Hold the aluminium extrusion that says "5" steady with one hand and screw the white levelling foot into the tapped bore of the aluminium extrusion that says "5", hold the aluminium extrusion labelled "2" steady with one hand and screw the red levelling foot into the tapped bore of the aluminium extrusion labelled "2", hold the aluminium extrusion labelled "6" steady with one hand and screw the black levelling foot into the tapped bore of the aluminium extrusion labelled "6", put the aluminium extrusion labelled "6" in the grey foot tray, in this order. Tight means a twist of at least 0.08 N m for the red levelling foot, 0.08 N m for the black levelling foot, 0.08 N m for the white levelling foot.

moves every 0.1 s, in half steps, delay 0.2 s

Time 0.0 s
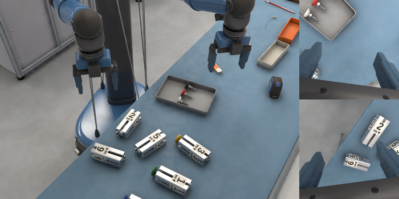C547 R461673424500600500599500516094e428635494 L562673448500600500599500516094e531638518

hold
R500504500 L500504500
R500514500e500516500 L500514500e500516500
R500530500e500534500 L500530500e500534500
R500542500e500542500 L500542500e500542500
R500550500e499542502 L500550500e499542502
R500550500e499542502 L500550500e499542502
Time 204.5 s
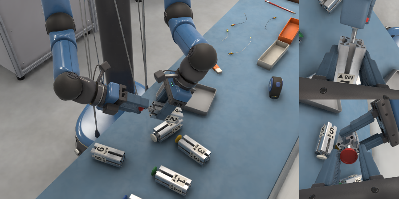C547 R496679410585550513552418476035e425655480 L507687412451587492484500599040e525654495

R501498503398440483500
R499500502398440483500
R500500500400442484500
R500500500400442484500
R499500502400442484500
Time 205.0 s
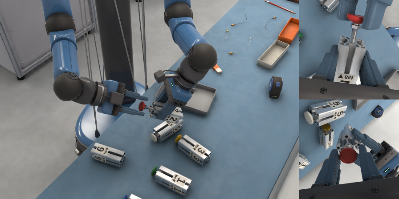C547 R496679410586549514517447583035e425655480 L507687412451587492484500599040e525654495

R499500502400442484500
R499500502400442484500
R502498501400442484500
R502498501400442484500
R499500502400442484500
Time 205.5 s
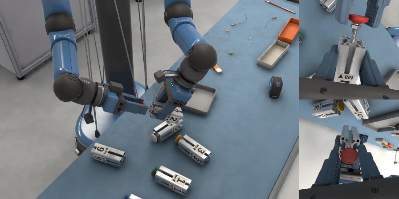C547 R496679410586549514464539585035e425654479 L507687412451587492484500599040e525654495

R499500502399440481500
R499500502422454486500
R500498500463480494500
hold
hold
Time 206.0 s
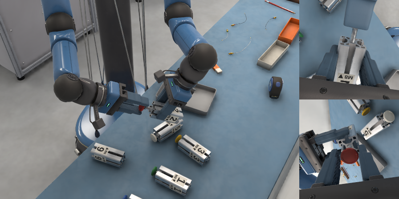C547 R496679411585550515450587498035e425654479 L507687412451587492484500599040e525654495

R499500502500500500492
hold
hold
R500498500
R500498500508504502500
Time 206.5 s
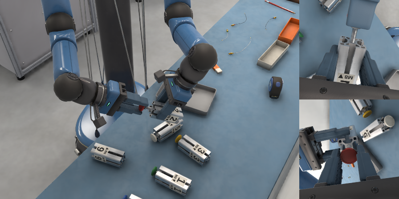C547 R496679411585550514450587494029e425654479 L507687412451587492484500599040e525654495

R500498500544524507500
R500498500581546513500
R500498500597558517500
R500498500599558518500
R500498500600558516500
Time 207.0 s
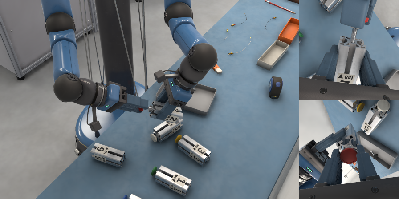C547 R496679410585550515449576541029e425654479 L507687412451587492483500599040e525654495

R500498500600560516500
R500498500600558516500
R500498500600558516500
R500500500599558518500
R499500502599558518500
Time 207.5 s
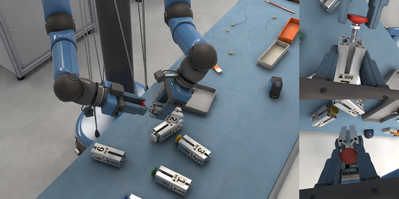C547 R496679410586549514486495599029e425654479 L507687412451587492483500599040e525654494

R499498502600558516500
R502498501600560516500
R500498500602558517500
R499498502600558516500
R500498500600558516500
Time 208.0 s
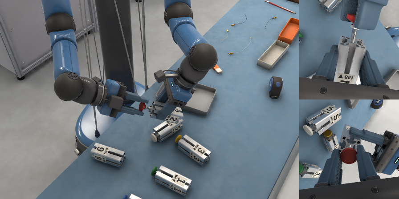C547 R496679410586550513536424555029e425655480 L507687412450587492484500599040e525654495

R502498501600558516500
R501498503600558516500
R501498503600558516500
R499498502600558516500
R500498500600560516500
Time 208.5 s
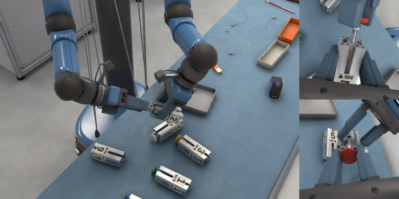C547 R496679410585551514548435440029e425654480 L507687412450586492484500599040e525654495

R500498500600560516500
R502498501600558516500
R502498501600558516500
R501498503600558516500
R499498502600558516500
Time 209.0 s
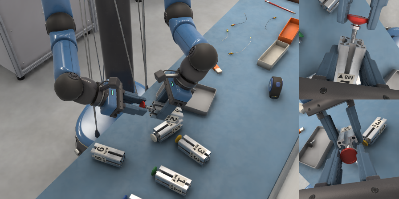C547 R496679410585551514508514401029e425654479 L507687412450586492483500599040e525654495

R500498500594554515500
R500498500558534510500
R500498500520512504500
hold
hold
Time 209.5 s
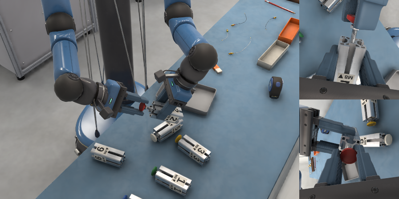C547 R496679411585550515462578450029e425654479 L507687412450586492483500599040e525654495

R502498501498500499506
hold
hold
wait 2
R499500502
R499500502494496499500
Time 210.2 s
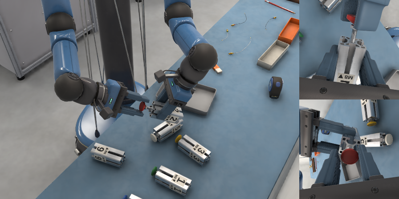C547 R496679410585550515462579452035e425654479 L507687412451587492484500599040e525654495

R497500501458476494500
R497500501420452485500
R499500502403442483500
R500500500400442484500
R500500500400442484500
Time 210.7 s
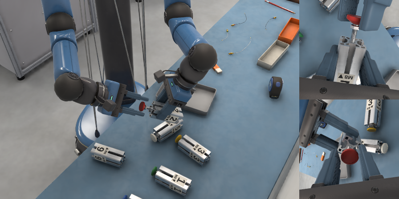C547 R496679411585550515478561424035e425654479 L507687412451587492484500599040e525654495

R499498502401440482500
R499498502401440482500
R500500500401442482500
R500500500400442484500
R499500502400442484500
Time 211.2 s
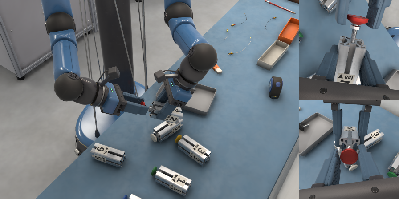C547 R496679411585551515533471410035e425654479 L507687412451587492484500599040e525654495

R499500502401440482500
R500498500401440482500
R500498500398442483500
R500500500398442483500
R499500502400440484500
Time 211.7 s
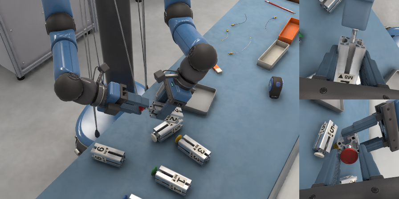C547 R496679411585551514552416487035e425654479 L507687412451587492484500599040e525654495

R500498500400442484500
R500498500401442482500
R499498502401440482500
R499500502400440484500
R499500502400442484500
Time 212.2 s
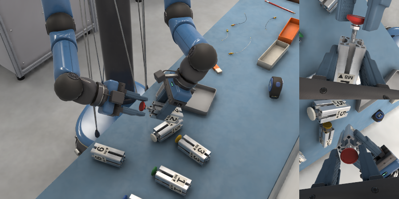C547 R496679410585550513518447583035e425654480 L507687412451587492484500599040e525654495

R500498500400442484500
R500500500401442482500
R499500502401442482500
R499500502398442483500
R500498500398440483500
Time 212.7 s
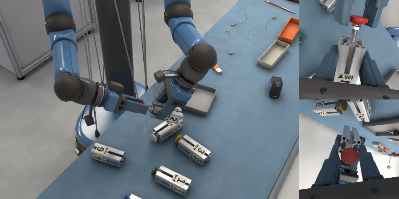C547 R496679410585550514463538585035e425654479 L507687412451587492484500599040e525654495

R500498500407444483500
R499498502444466491500
R499500502481490497500
hold
R500500500500500500500
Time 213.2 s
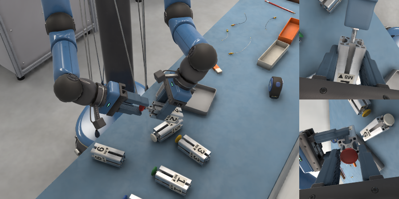C547 R496679410585550515450586498035e425654479 L507687412451587492484500599040e525654495

hold
R499498502500500500492
hold
hold
hold
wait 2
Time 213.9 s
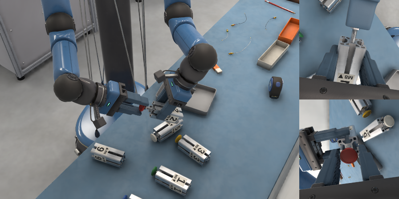C547 R496679411585550515450587494031e425654479 L507687412451587492484500599040e525654495

R502500501506504501500
R502500501542526506500
R500500500581548513500
R500498500597556517500
R500498500599558518500
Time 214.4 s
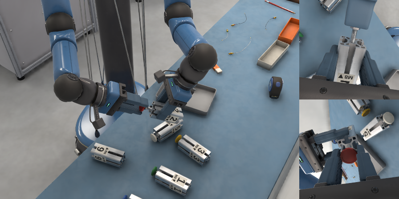C547 R496679411586550514449585510029e425654479 L507688412451587492484500599040e525654495

R502500501600558516500
R502500501600558516500
R500500500600558516500
R500500500602558517500
R500500500601558519500
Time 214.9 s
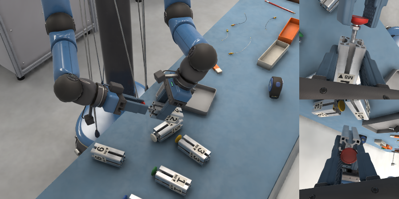C547 R496679410586549514471524593029e425654479 L507688412451587492484500599040e525654494

R502498501599558518500
R502500501600560516500
R501500503600558516500
R499500502600558516500
R500500500599558518500
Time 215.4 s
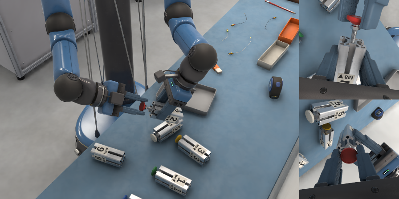C547 R496679410586549514526435572029e425654480 L507687412451587492484500599040e525654495

R500500500601558519500
R502498501602558517500
R502500501600558516500
R502500501600558516500
R499498502600560516500
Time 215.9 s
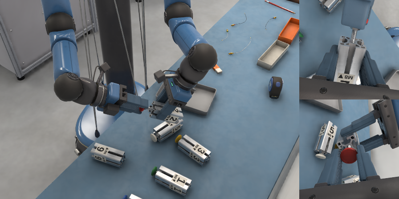C547 R496679410585550514552417480029e425654479 L507687412451587492483500599040e525654495

R499498502599560518500
R502500501599558518500
R502500501600558516500
R502500501600558516500
R500498500600560516500
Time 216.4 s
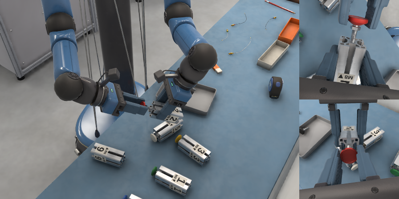C547 R496679411585551514524486404029e425654479 L507687412451587492484500599040e525654495

R500498500602560517500
R502500501594554515500
R502500501556534509500
R499498502519512503500
hold
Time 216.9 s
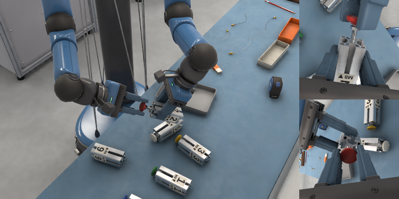C547 R496679410585550515466575444029e425654479 L507687412451587492483500599040e525654495

hold
R502500501500500500506
hold
hold
hold
R500498500491496500500
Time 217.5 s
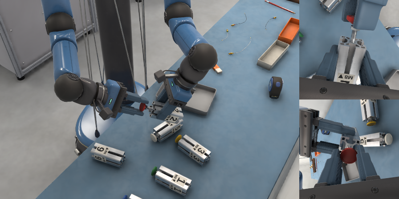C547 R496679411585550514462579452033e425654479 L507687412451587492484500599040e525654495

R500498500456474493500
R499500502419452487500
R499500502405444484500
R499500502401442482500
R500498500401442482500
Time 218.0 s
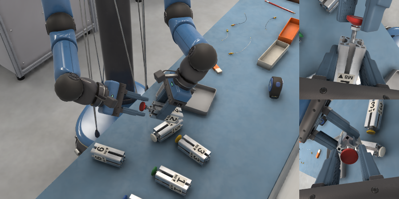C547 R496679411585550514477560423035e425654479 L507687412451587492484500599040e525654495

R500498500400442484500
R500498500398442483500
R499500502400442484500
R499500502400442484500
R500498500401442482500
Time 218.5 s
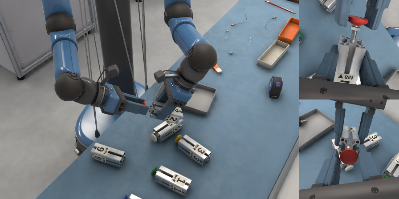C547 R496679410585550514536461415035e425654480 L507687412451587492484500599040e525654495

R500498500401440482500
R500498500398440483500
R499500502398442483500
R499500502400442484500
R500498500400442484500
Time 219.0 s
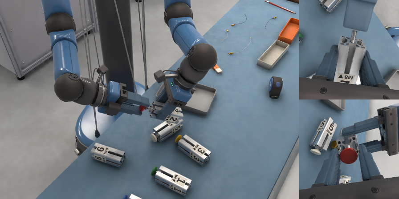C547 R496679410586550514549413510035e425654479 L507687412451587492484500599040e525654495

R500498500400442484500
R499500502400442484500
R499500502401442482500
R499498502401442482500
R500498500398442483500
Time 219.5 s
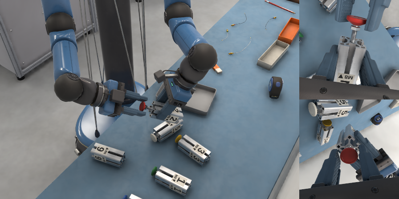C547 R496679411586550514506463593035e425654479 L507687412451587492484500599040e525654495

R500500500398442483500
R502500501400442484500
R499498502400442484500
R499498502400442484500
R499500502400442484500
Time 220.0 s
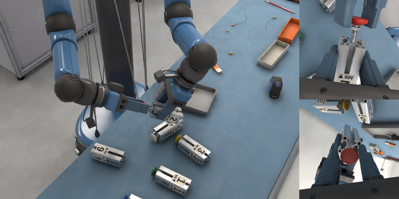C547 R496679411585550515456555571035e425654479 L507687412451587492484500599040e525654495

R500500500407446483500
R500500500442466490500
R500498500480488496500
hold
hold
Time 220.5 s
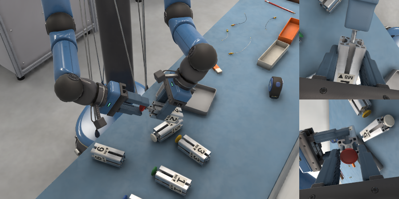C547 R496680410585550515450586494035e425654479 L507687412451587492484500599040e525654495

R499500502500502500491
hold
hold
R500498500
R500498500508504502500
R500498500544524507500
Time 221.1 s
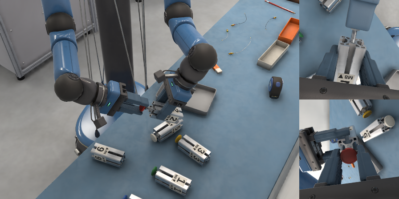C547 R496680411585550514450587494029e425654479 L507687412451587492484500599040e525654495

R500498500581546513500
R500498500595556516500
R499498502600558516500
R499498502600558516500
R500500500599558518500
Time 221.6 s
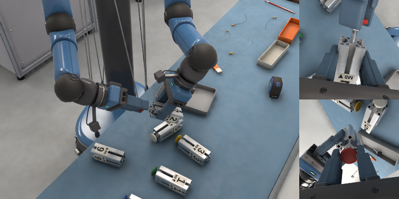C547 R496679410585550515450570551029e425654479 L507687412451587492483500599040e525654495

R500500500599558518500
R500498500602560517500
R500498500602560517500
R500498500600558516500
R500498500600558516500
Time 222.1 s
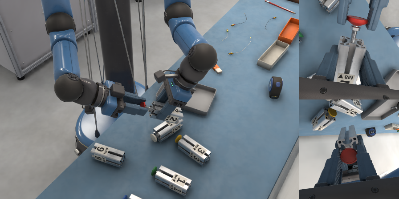C547 R496679411586550514492485599029e425654479 L507687412451587492484500599040e525654495

R500500500600558516500
R499500502599558518500
R499500502599558518500
R502498501600560516500
R502498501602560517500
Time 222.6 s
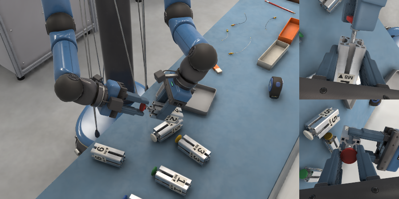C547 R496679410586550514543417535029e425654480 L507687412450586492484500599040e525654495

R499498502600558516500
R499498502600558516500
R500498500600558516500
R500498500600558516500
R502498501600558516500
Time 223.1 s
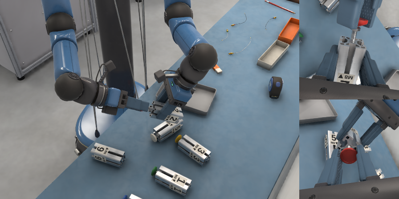C547 R496680411585550514545443431029e425654480 L507687412450587492484500599040e525654495

R501498503602558517500
R499498502600558516500
R500498500600558516500
R500498500600558516500
R500498500593554517500
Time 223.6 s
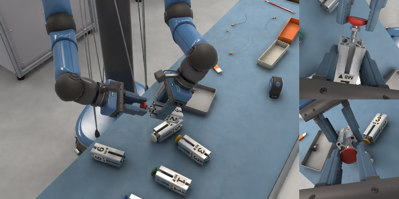C547 R497679411585550514496533406029e425654479 L507687412450586492483500599040e525654494

R499498502558534510500
R501498503519512503500
hold
R500498500500500500500
R500500500500500500506
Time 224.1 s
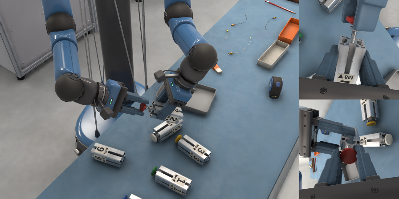C547 R496680411585550514461579452029e426654479 L507687412450586492484500599040e525654495

hold
hold
hold
R499498502494496499500
R499498502459476492500
R500500500420452485500
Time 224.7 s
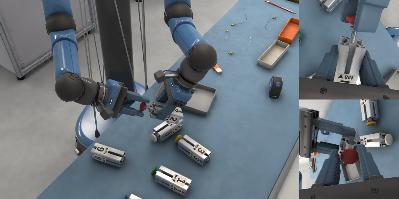C547 R497680411585550514461579452035e426654479 L507688412451587492484500599040e525654495

R500500500403444483500
R500498500400442484500
R499500502400442484500
R499500502400442484500
R499500502400442484500
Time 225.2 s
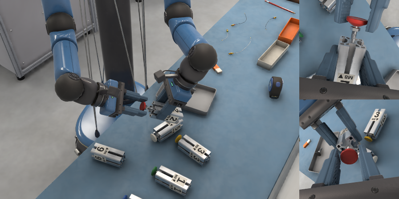C547 R497679410585551514499528404035e426654479 L507687412451587492484500599040e525654495

R500498500400440484500
R500498500400440484500
R500498500398442483500
R499500502400442484500
R499500502400440484500
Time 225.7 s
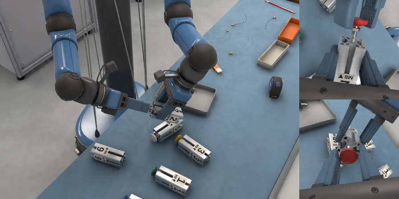C547 R497679410585551514547438437035e426654479 L507687412451587492484500599040e525654495

R500498500400440484500
R500498500401442482500
R502498501401442482500
R501500503400442484500
R499498502400442484500
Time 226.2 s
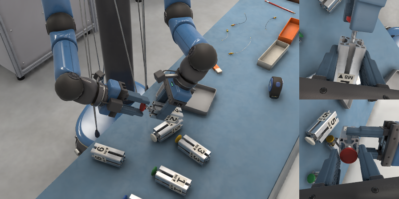C547 R497679410586550513541419541035e425654480 L507687412451587492484500599040e525654495

R499498502400442484500
R500498500398442483500
R500500500398440483500
R500500500400442484500
R499500502400442484500
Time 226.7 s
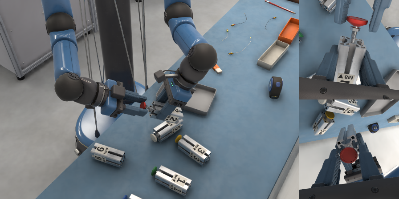C547 R497679411586549514489491599035e425654480 L507687412451587492484500599040e525654495

R499500502400442484500
R500498500400442484500
R500498500398442483500
R499500502406446485500
R499500502442466490500
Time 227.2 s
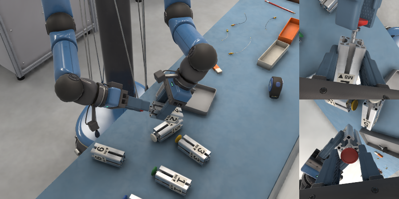C547 R497679410585550515449574545035e425654479 L507687412451587492484500599040e525654495

hold
hold
R500498500500500500500
hold
R499500502500500500492
R499500502
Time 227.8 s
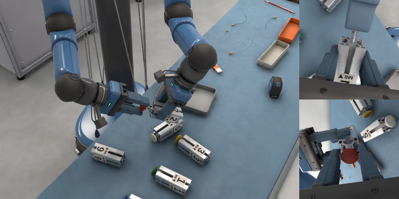C547 R497679411585550515450587494035e425654479 L507687412451587492484500599040e525654495

hold
hold
R502498501506504501500
R502498501544526507500
R500498500581548513500
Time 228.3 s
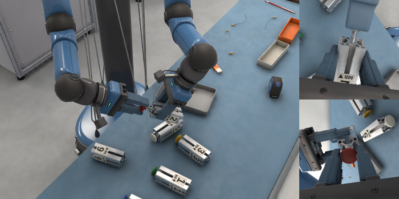C547 R496680411585550515450587494029e425654479 L507687412451587492484500599040e525654495

R500498500595556516500
R500498500600558516500
R502498501600558516500
R502498501600558516500
R500498500600558516500
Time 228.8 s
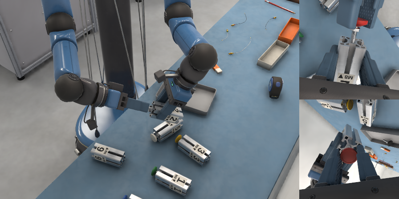C547 R497679411586549514458550576029e425654479 L507687412451587492484500599040e525654494

R500498500602558517500
R500500500602558517500
R501500503599558518500
R501498503599558518500
R502498501600558516500
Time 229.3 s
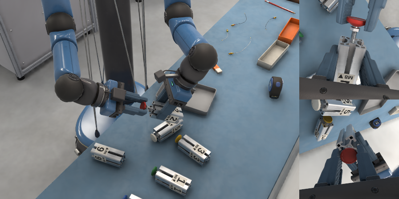C547 R497679410586550514510457590029e425654479 L507687412451587492483500599040e525654495

R502498501600558516500
R500498500600560516500
R500498500600560516500
R499498502600558516500
R501498503600558516500
